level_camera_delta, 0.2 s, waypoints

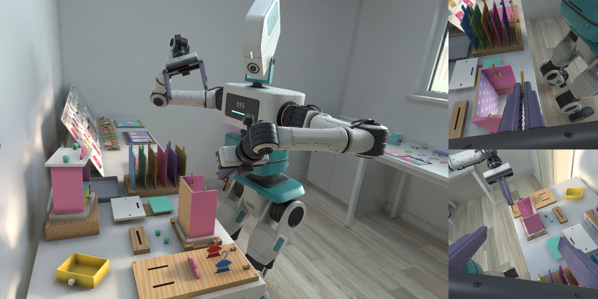R -126 127 1140, 25 64 -72, -94 35 -2, 128. L 27 331 846, -30 65 70, 92 0 40, 5. Base. Camera 1305, 3 29 96, 100 -9 0

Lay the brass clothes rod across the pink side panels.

R500500500 L455496508500500501495 B500500500
